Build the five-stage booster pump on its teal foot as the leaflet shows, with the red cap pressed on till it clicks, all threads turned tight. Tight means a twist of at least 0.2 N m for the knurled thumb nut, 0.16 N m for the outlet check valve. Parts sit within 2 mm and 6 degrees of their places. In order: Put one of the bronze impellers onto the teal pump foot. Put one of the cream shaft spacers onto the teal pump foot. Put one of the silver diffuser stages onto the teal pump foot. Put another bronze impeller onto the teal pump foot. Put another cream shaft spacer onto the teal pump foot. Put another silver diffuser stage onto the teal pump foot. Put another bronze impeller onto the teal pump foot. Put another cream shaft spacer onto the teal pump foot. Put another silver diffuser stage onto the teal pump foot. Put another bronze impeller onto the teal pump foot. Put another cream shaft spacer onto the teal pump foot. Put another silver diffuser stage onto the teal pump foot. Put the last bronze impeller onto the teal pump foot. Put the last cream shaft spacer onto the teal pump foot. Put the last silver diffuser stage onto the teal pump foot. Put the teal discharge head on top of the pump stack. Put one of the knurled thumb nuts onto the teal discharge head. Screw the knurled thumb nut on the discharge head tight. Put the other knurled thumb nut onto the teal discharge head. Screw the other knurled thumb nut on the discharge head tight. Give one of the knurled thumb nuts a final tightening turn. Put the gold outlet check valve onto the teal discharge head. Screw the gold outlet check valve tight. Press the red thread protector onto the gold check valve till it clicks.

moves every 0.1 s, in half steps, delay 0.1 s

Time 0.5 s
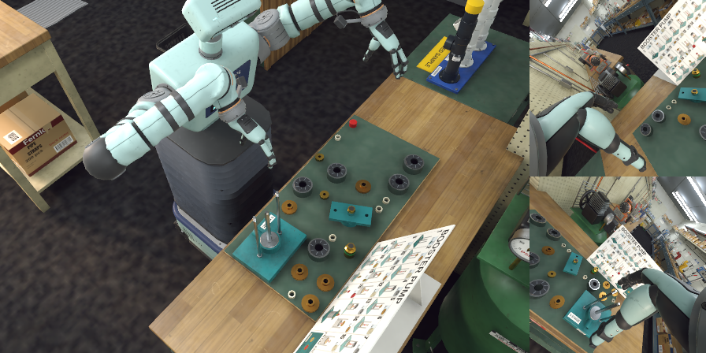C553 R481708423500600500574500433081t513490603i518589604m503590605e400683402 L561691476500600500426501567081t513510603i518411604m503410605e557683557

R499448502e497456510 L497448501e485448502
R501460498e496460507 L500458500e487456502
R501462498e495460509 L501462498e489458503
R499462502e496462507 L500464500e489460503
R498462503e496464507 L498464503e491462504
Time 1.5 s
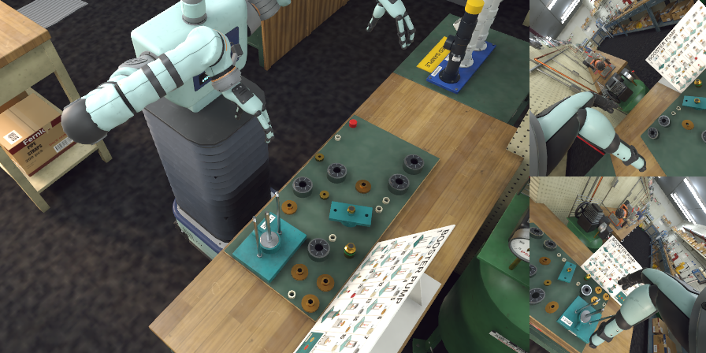C553 R481686424500600500574500433081t513490603i518589604m503590605e398660407 L561669476500600500426500567081t513510603i518411604m503410605e549658560

R500462500e497462505 L499462502e491462499
R500462500e499462506 L500464500e492462498
R500468500e498464503 L500468500e494464499
R500476500e499468502 L500476500e496468500
R500488500500500500500e500480500 L500488500500500500500e498482499
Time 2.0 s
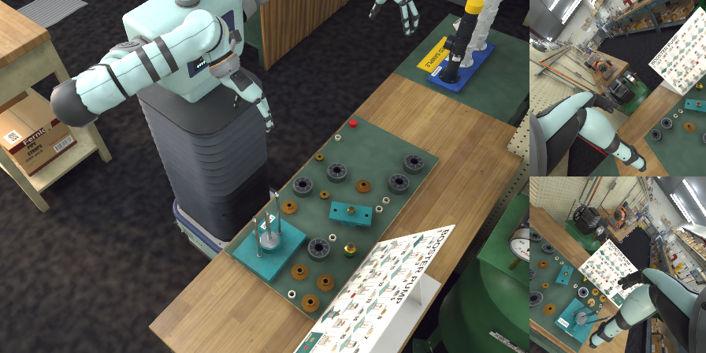C553 R481677423500600500574500433081t513490603i518589604m503590605e397649409 L561660476500600500426500567081t513510603i518411604m503410605e547647560

L500498500
hold
hold
hold
hold
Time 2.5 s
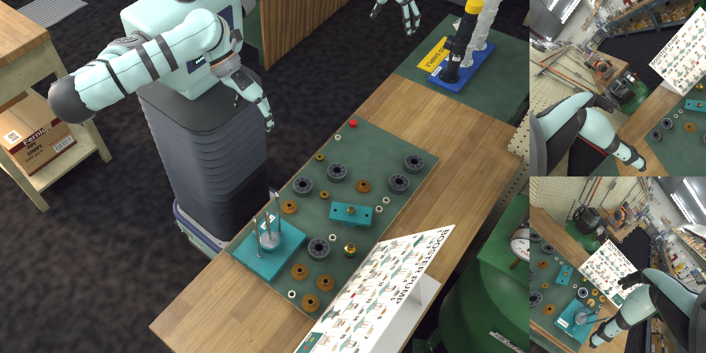C553 R481677423500600500574500433081t513490603i518589604m503590605e396647409 L562660475500600500426500567081t513510603i518411604m503410605e547644560

B502495497
B508484491
B514470483
R492502482503500499500 B519459477
L488496477 B522452473
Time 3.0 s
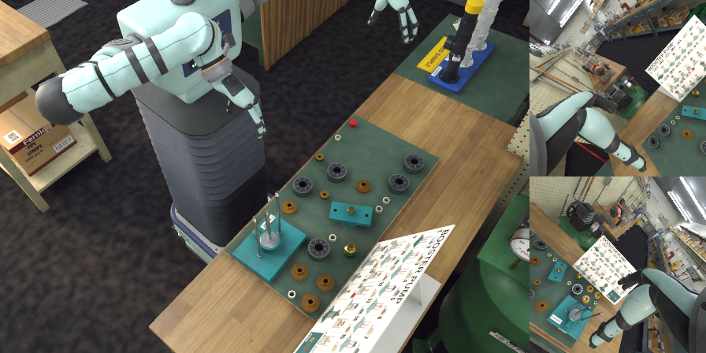C553 R475676414499600499572500430081t513490603i518589604m503590605e391647403 L557660464500600499428501570081t513510603i518411604m503410605e545644549

B523450472
B521454474
B517462479
B512474485
B505488493
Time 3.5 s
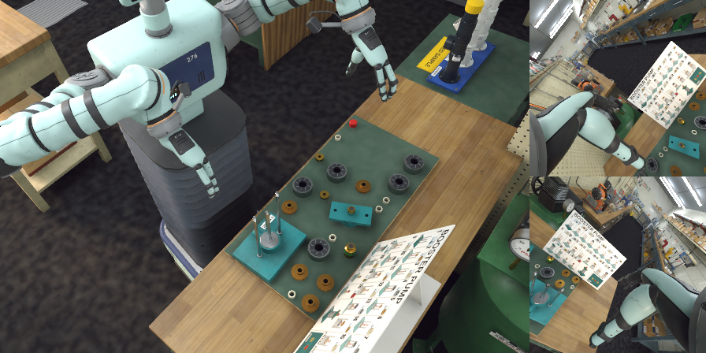C553 R454677381500600501565500424081t513490603i518589604m503590605e370647382 L540659423501600500435500576081t513510603i518411604m503410605e538644514

hold
hold
hold
hold
hold
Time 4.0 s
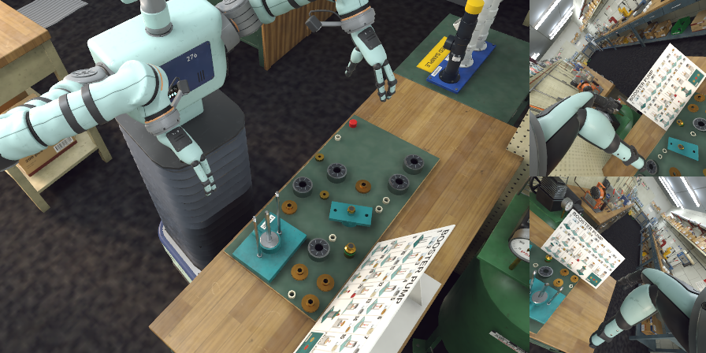C553 R454676383500600500565500424081t513490603i518589604m503590605e367647379 L541659424500600499435500576081t513510603i518411604m503410605e537644509

hold
R498496503
hold
hold
hold
